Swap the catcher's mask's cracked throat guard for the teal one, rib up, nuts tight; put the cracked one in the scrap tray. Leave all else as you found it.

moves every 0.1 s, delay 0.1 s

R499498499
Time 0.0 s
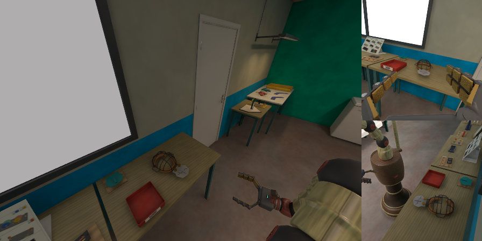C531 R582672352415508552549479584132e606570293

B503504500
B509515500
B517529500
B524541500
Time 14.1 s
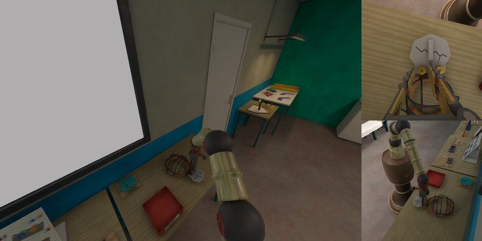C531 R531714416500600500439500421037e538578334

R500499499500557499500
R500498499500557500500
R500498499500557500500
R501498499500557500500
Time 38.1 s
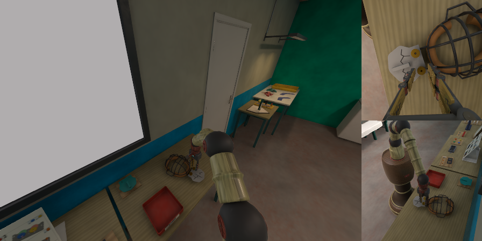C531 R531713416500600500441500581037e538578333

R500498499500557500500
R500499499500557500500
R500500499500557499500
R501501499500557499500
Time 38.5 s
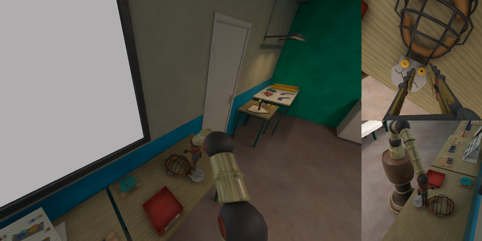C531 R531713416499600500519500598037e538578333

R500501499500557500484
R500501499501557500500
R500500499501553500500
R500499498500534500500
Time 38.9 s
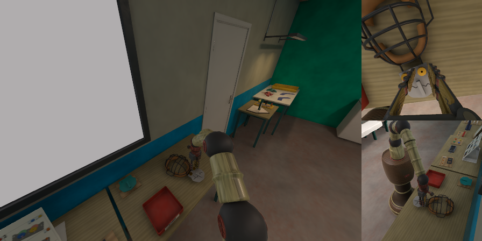C531 R531714416500600500585500553037e538579333

R500498498500514500500
R501499499
hold
hold
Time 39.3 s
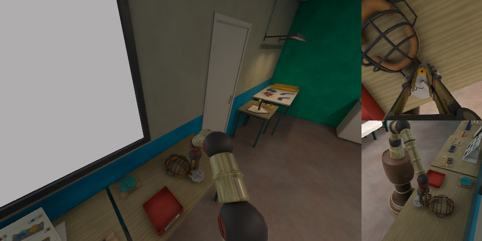C531 R531714416500600501594500534024e538579333

R500499499500476500496
R500499499500453500500
R500499499500443500500
R500499500500443500500
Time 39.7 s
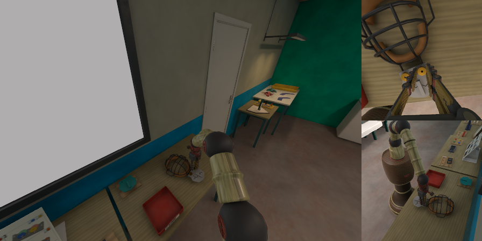C531 R531714416500600500572500570024e538579334

R500499499500442500500
R500499499500442501500
R500499499500442501500
R500498499500443500500
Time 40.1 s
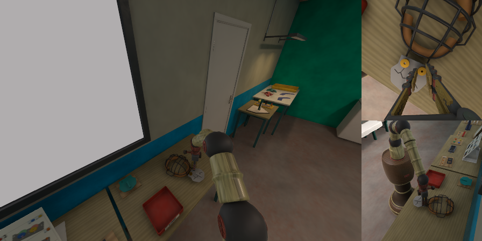C531 R531714416500600500497500600024e538579334

R500498499501443500500
R500498499500442501500
R500498499500442501500
R500497500500442500500
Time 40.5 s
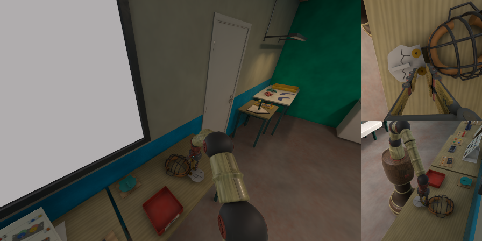C531 R531714416500600499424500565024e538579334

R500496499500442500500
R500495499500446500500
R500496499500466501500
R500497499500487500500
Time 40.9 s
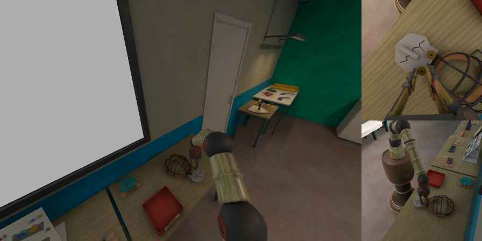C531 R531713416500600499400500493024e538579333

hold
hold
R500493499
R500488499
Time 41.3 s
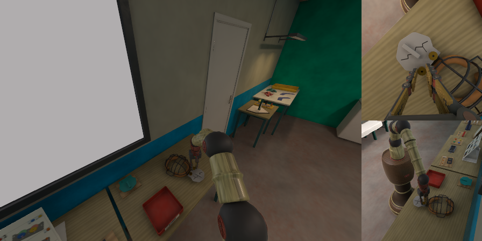C531 R531713416501600499401500488024e538579333

R500488499
hold
hold
Re500501506
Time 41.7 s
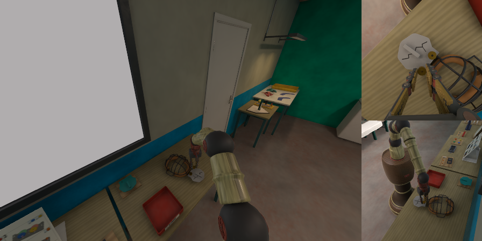C531 R531710416500600499401500488024e538577332

hold
R501498499
hold
hold
R505494504500505500500
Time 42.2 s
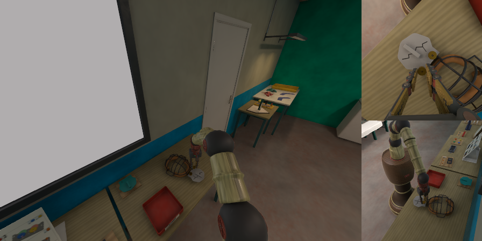C531 R531710416500600499401500488024e538577333

R512490511500512500500
R522491521500525501500
R530497527500537500500
R532506529500544500500
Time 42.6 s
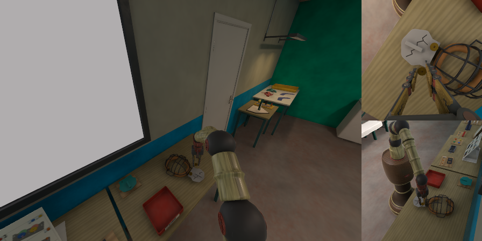C531 R537707423500600499401500514024e541578335

R528515526501544499500
R518524516501538499500
R508528506501530499500
R501527500501521500500
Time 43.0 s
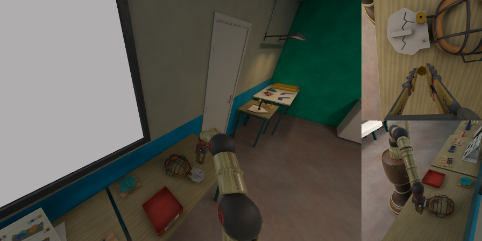C531 R547716431499600499425501566024e545588342

R499522498501514500500
R499516498501507500500
R499510498
R499504499
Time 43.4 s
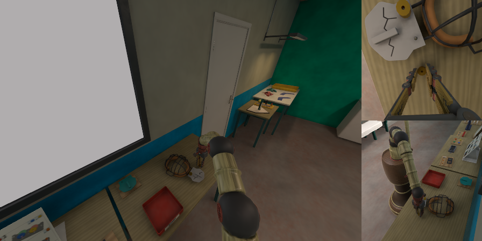C531 R547725432499600499438500579024e546594345

hold
hold
R500499499500500500513
hold
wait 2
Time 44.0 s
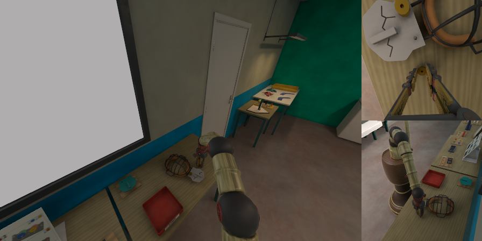C531 R547725432499600500438500579024e546595346

hold
hold
hold
hold
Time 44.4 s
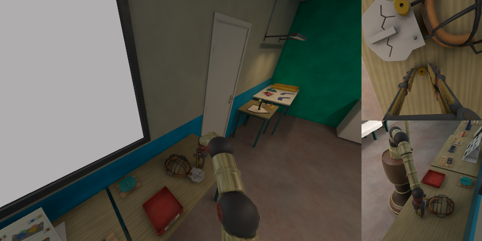C531 R547726432499600500438500579037e546595346

hold
hold
R500487499500503500500
R499475499500508500503
R498461498500523499500
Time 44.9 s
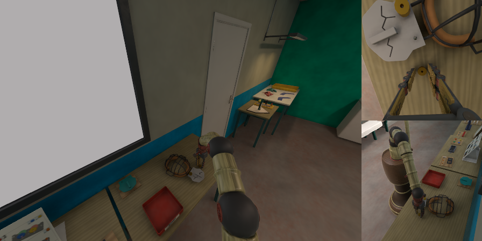C531 R547725431499600499439500579037e546594345

R496457493500538499500
R488465484500549500500
R479479475500553500500
R474493469499555500500
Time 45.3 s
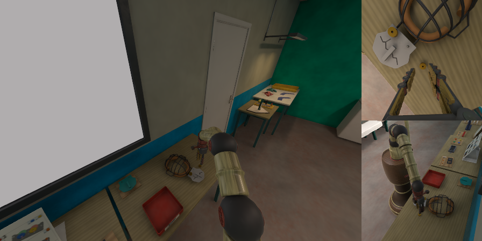C531 R545709429500600501483499599040e545584339

R473498469500555500500
R473501467499554500500
R474500467500550500500
R476500470500542500500
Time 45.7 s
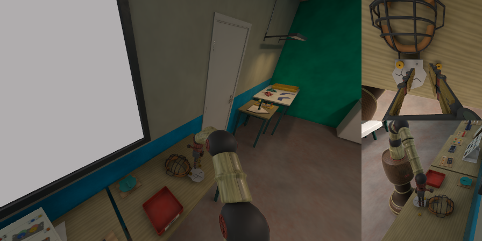C531 R534708417500600501557500582040e540576332

R479500474500532500500
R484500479499522501500
R488500484499514501500
R494499491500507500500
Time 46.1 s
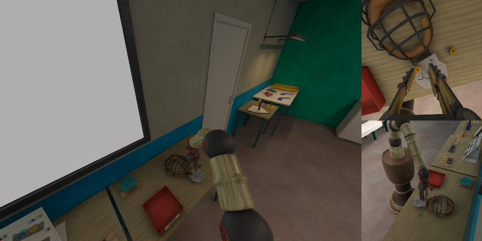C531 R525709406500600501589499545040e536571326

R498499496500502500500
hold
hold
hold
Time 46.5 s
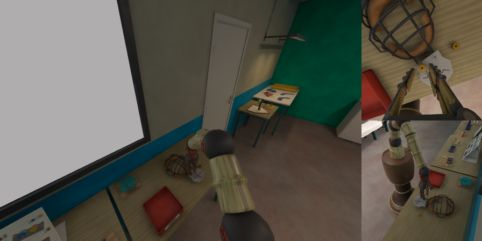C531 R523709404500600501592500540040e535570325

hold
R501505500
R502512501500500500472
R502515501
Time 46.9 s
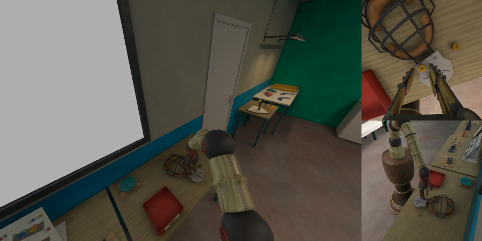C531 R523711405500600501592500540040e535571325

R501512500
hold
R500501498
hold
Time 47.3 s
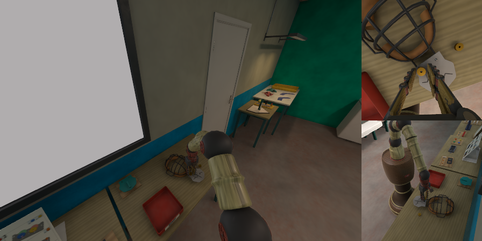C531 R524715404500600500592500540031e534574328

hold
hold
hold
hold
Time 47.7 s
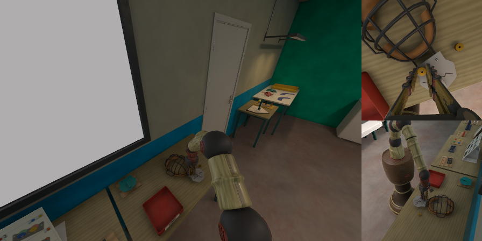C531 R524715405500600500592500540024e534574328

hold
hold
hold
R501499499
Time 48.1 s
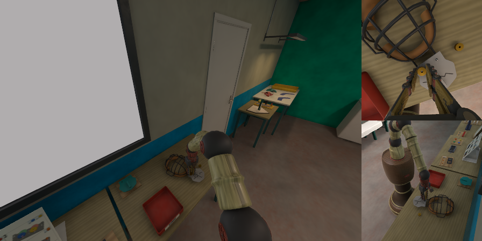C531 R524715405500600500592500540024e534574328

R501500499500497500500
R501500499500477500500
R501500499500459500500
R501500499500467500500
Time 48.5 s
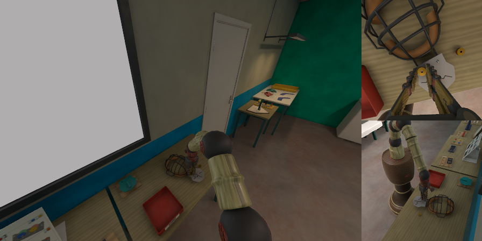C531 R524715405500600500582500558024e534574328

R501500499500486500500
hold
hold
R501499499500477500508
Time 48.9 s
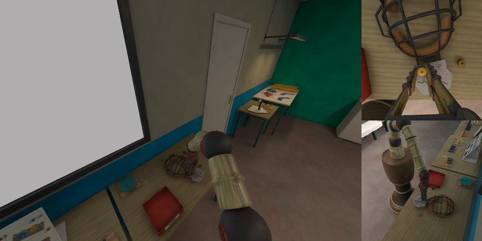C531 R524715405500600500568500573024e534574328

R501499499500455500500
R500498499500444500500
R500498499500444500500
R500498499500443501500
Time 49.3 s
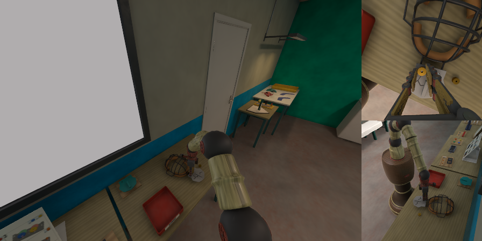C531 R524715405500600500513500599024e534574328

R501498499500443501500
R501498499500443500500
R500498499500444500500
R500498499500444500500
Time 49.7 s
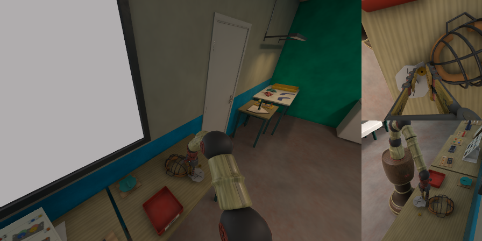C531 R524715405500600500437500578024e535574328

R500498499500443500500
R501498499500443500500
R501498499500443500500
R501498499500444500500
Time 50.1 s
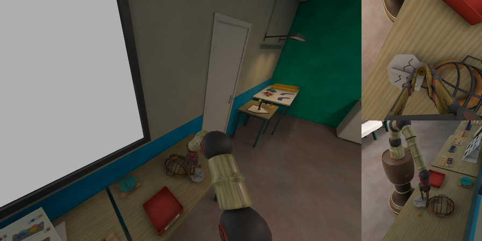C531 R524715405500600500400500507024e534574328

R500498499500444500500
R500498499500443500500
R501498499500443500500
R501498499500444500500
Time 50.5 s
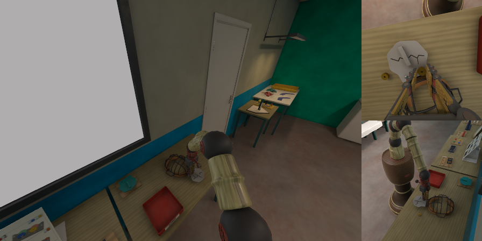C531 R524715405500600500426500433024e534574328

R501498499500444500500
R501498499500443500500
R501498499500443500500
R501498499500443500500
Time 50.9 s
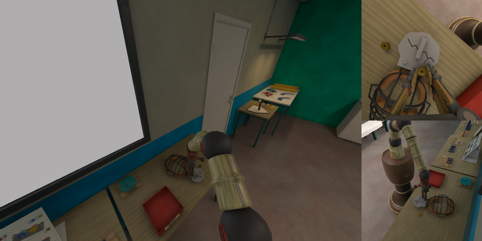C531 R524715405500600500498500400024e534574328

R501498499500444500500
R501498499500444500500
R501498499500443500500
R501498499500443500500
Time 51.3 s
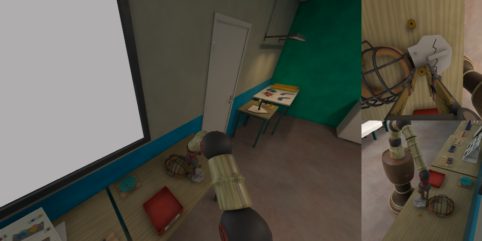C531 R524715405500600501571500430024e534574327

R501498499500447500513
R501498499500463500500
R501498499500482500500
R501498499500494500500
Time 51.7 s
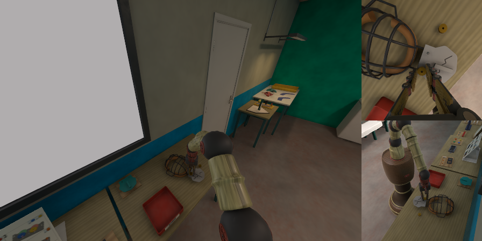C531 R524715405500600501599500486024e534574327

hold
hold
R500499499
hold
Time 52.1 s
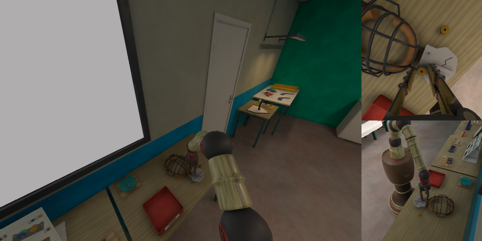C531 R524715405500600501599500488038e534574327

hold
hold
R501497499500523500500
R501496499500546500500
R501496499500556500500
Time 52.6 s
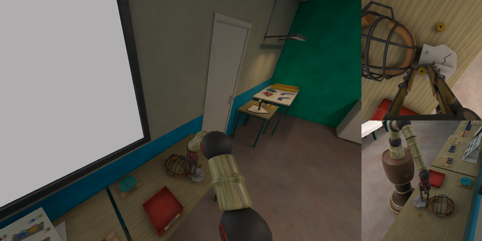C531 R524715405500600500595500468037e534574327

R500496499500557500500
R500496499500557500500
R500496499500557500500
R501498499500557500500
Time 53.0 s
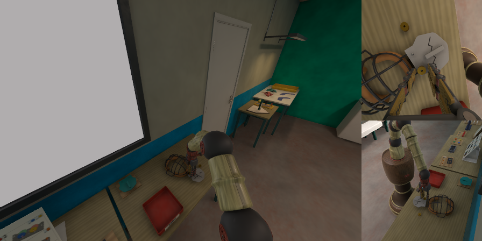C531 R524714405500600500541500409037e534574327

R501498499500557500500
R501499499500557500500
R501498500500557500500
R501498499500557500500
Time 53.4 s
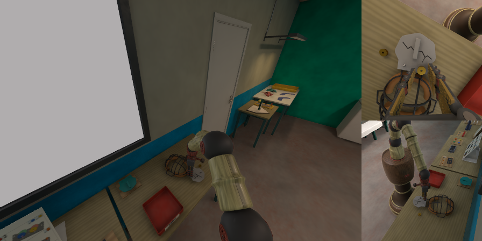C531 R524714405500600500461500408037e534574327

R500498499500557500500
R500499499500557500500
R501499499500557500500
R501498499500557500500
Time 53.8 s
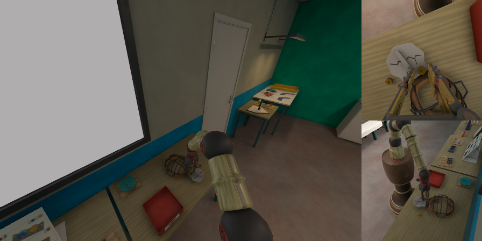C531 R524714405500600500406500466037e534574327

R501498499500557500500
R500498499500557500500
R500499499500557500500
R501498499500557500500
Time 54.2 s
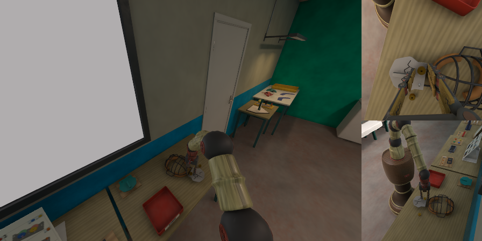C531 R524714405500600500411500545037e535574327

R501498499500557500500
R501498499500557500500
R500499499500557500500
R500500499500557500500
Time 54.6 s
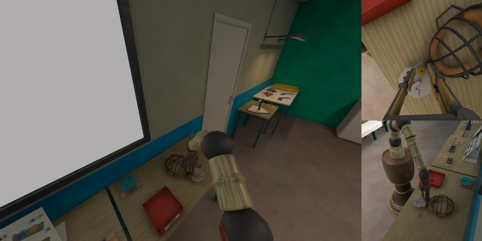C531 R524714405500600500473500596037e535574327

R501500499500557500500
R501500499500557500500
R501500499500558500485
R500501499500557500500
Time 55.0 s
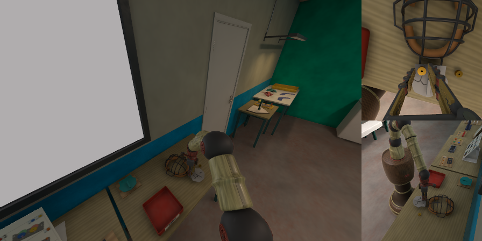C531 R524714405500600500552500585037e535574327

R500501499500553499500
R501500499500534499500
R501498499500514500500
hold
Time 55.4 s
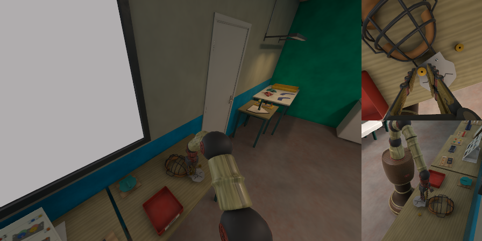C531 R524715405500600500592500540028e534574328

hold
hold
R500498499501500500497
R500498499501496500500
R500498499500477500500
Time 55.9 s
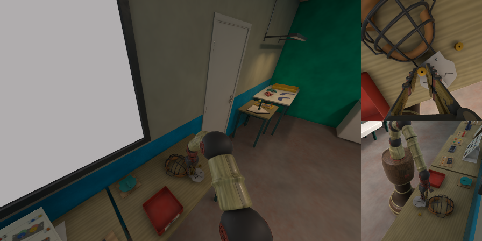C531 R524715405500600500592500539025e534574327

R501498499500456500500
R501498499500446500500
R500498500500444501500
R500498500500443501500
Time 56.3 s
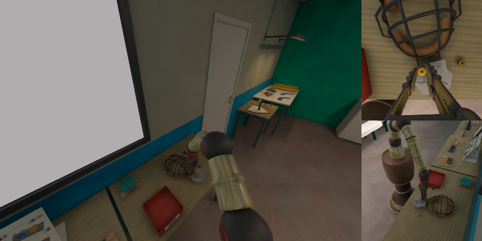C531 R524715405500600500561500579024e534574327

R501498500500443500500
R501498499500443500500
R500498499500443500500
R500498499500443501500
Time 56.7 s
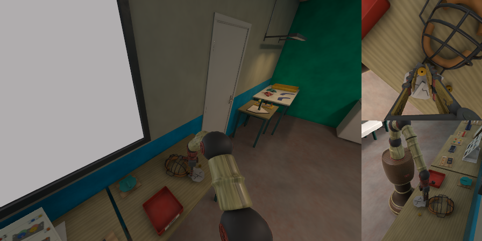C531 R524715405500600500484500599024e534575328

R500498499500444501500
R501498499500444500500
R501498499500443500500
R501498498500443500500
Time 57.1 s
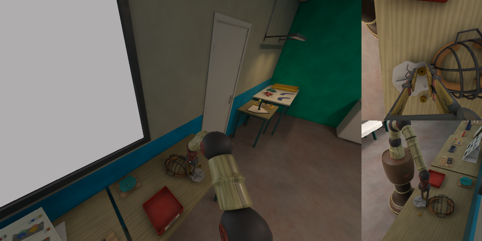C531 R524715405500600500417500556024e534575328

R500498498500443500500
R500498498500443501500
R501498499500443501500
R501498499500444500500
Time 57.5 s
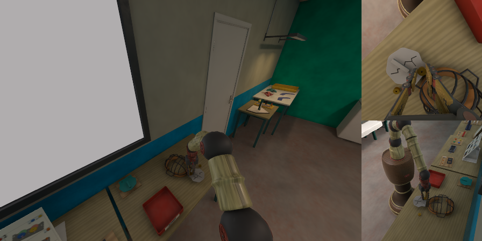C531 R524715405500600500403500478024e534575327

R501498499500444500500
R501498499500443500500
R501498499500443500500
R501498499500443500500
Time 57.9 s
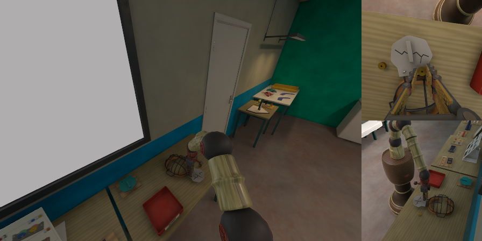C531 R524715405500600500449500414024e534574327

R501498499500443500500
R501498499500443500500
R501498499500444500500
R501498499500444500500
